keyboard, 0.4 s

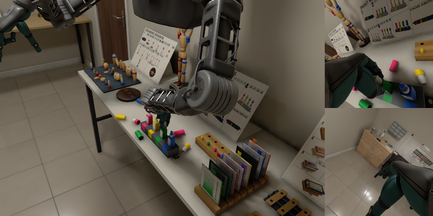R -443 283 742, 0 100 0, -74 0 -67, 96, tips 15 -12 123, 23 106 124, 6 106 125, -10 40 66. L 13 677 897, -1 100 0, -32 0 -95, 18, tips 14 -30 124, 24 -63 125, 7 -63 125, -10 -42 56. Base. Camera 1585, 1 54 84, 100 -1 0

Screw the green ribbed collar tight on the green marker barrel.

L> e18 x15
